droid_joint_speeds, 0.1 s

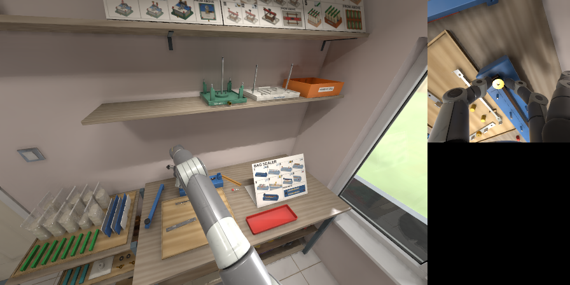R joints -17 65 -13 54 -7 73 18, 778 137 86, 0 0 -100, 83 -55 0, 24, tips 0 -25 176, 30 123 158, 0 22 178, -30 125 157. Torso joints 794. Base. Camera 26 131 886, 81 -25 -53, -29 -96 0

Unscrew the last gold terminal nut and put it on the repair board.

[0.03, 0.00, 0.07, -0.03, -0.08, 0.02, -0.29, 0.96, 0.000, -0.019, -0.009, 0.000, 0.000, 0.000, 0.000, 0.006, -0.010, 0.000, 0.000, 0.000, 0.000, 0.000, 0.000, 0.00]
